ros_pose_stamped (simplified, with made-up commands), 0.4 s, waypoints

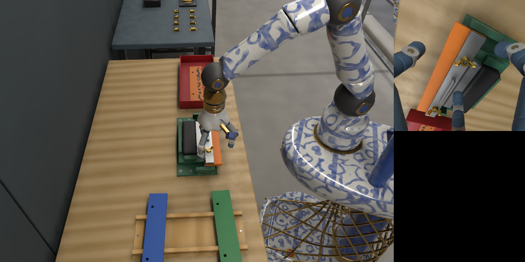R 433 217 84, 1 1 -100, 95 32 1, 99, tips 0 -57 147, 49 30 147, -51 27 147. Base. Camera 236 869 822, 25 -66 -71, -94 -35 -1
pose: {position: {x: 0.4332, y: 0.2175, z: 0.0836}, orientation: {x: -0.582, y: -0.813, z: -0.006, w: 0.000}}
gripper: {position: 0.0987}
thumb: {thumb_x: 0.0000, thumb_y: -0.0568, thumb_z: 0.1470}
index: {index_x: 0.0494, index_y: 0.0298, index_z: 0.1469}
middle: {middle_x: -0.0510, middle_y: 0.0267, middle_z: 0.1470}
base: {forward: 0.0000, left: 0.0000, turn_left: 0.000}

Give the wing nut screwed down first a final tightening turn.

pose: {position: {x: 0.4213, y: 0.1918, z: 0.1536}, orientation: {x: -0.388, y: -0.922, z: -0.002, w: -0.001}}
gripper: {position: 0.1421}
thumb: {thumb_x: 0.0000, thumb_y: -0.0797, thumb_z: 0.1467}
index: {index_x: 0.0712, index_y: 0.0406, index_z: 0.1461}
middle: {middle_x: -0.0706, middle_y: 0.0410, middle_z: 0.1464}
base: {forward: 0.0001, left: 0.0001, turn_left: 0.000}
